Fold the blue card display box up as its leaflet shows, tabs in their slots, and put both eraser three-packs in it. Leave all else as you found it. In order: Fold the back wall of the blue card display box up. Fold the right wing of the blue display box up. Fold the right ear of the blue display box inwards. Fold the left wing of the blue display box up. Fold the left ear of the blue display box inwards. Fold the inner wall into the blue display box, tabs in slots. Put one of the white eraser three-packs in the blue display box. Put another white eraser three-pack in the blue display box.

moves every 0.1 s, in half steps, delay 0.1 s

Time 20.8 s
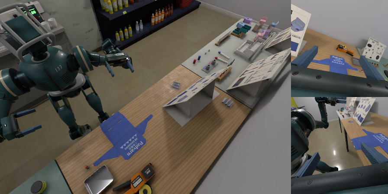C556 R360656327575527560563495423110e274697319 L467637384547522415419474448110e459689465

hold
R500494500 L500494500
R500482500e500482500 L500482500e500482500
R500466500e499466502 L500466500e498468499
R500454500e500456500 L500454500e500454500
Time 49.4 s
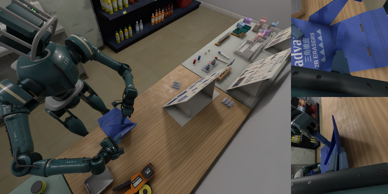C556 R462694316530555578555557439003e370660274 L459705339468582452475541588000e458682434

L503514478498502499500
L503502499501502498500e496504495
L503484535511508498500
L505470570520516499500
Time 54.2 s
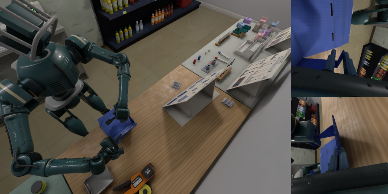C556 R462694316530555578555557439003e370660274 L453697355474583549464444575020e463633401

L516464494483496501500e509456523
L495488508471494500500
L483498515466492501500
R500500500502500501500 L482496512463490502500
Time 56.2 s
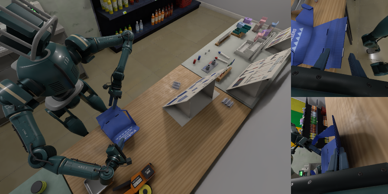C556 R465699312521542588543577453003e382663282 L438703368474568431441545567050e464643477

hold
L501502498500500500500
hold
hold
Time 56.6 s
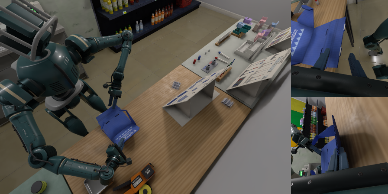C556 R465699312521542588543577453003e382663282 L438703369474566429441547565050e463644478

L511498490
L522496481
L522494481
L516490487
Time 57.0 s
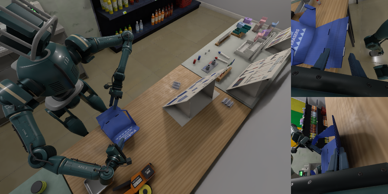C556 R465699312521542588543577453003e382663282 L440703367474566429441547566050e464643476

L510484488
L509478489500500500487
L507472493
L502470497500498500475
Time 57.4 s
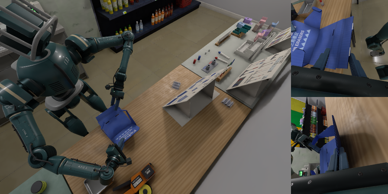C556 R465699312521542588543577453003e382663282 L443700364474566429441547566049e465642474

L501470498
R500500500 L503474499500500500469
L500484500
L496496502
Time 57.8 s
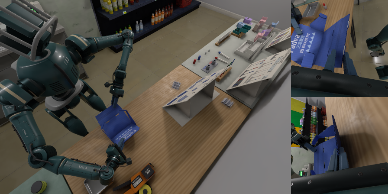C556 R465699312521542588543577453003e382663282 L443693363474566429440547565016e465640475

hold
R501498496498502499500 L495504504503500502500
R497494501491502492500 L494510506513500513500
R492488505484502485500 L494518506524500523500
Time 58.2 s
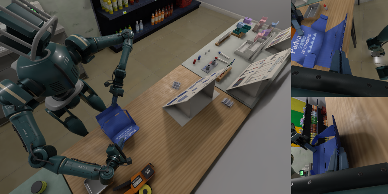C556 R465699312520542588543578453003e382663282 L443693363475566429440547565003e465640475

R491484506479502481500 L494522506529500526500
R490484508479502481500 L496524507530500527500e516498465
R489484510480500482500 L497524505530500527500e516498460
R489486510482500481500 L499524502530500527500
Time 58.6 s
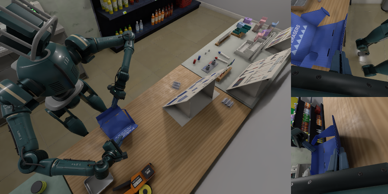C556 R463696315526551582551565443003e374662276 L442697364462572442434523572003e468640469

R488486511480500480500 L499526502530500527500
R488488511480500482500 L500526500529500526500
R490488512480500482500 L500526500529498526500
R488490514480500482500 L501526498530498524500
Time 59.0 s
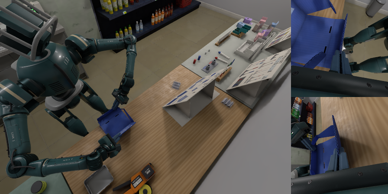C556 R460693317534559573558548434003e366659272 L442702365447574459433493574002e471642460

R486490515480500482500 L501528498530500524500
R486492515482500484500 L504526498526500522500
R488494511484500485500e479482489 L504508498516498513500
R490496512485500486500 L505490496
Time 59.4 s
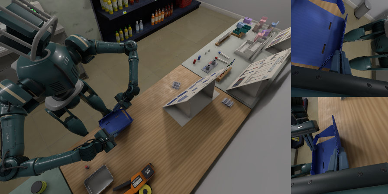C556 R457691321543564564563529428003e360657269 L442708364433569474437465570002e472646450

R490496512486500488500 L506480494
R487496513484500487500 L508478491
R487498513486498488500 L512478486
R488498514488498490500 L513480484
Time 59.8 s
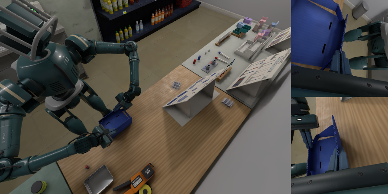C556 R455690323551566555565512425003e357653267 L443705363432569476438463569002e473645448

R487506516488498492500 L516478479
R488510518488498492500 L518478476497496501500
R490504515493498496500 L519486479e502490487
R493504510496498499500 L517488478e502492482
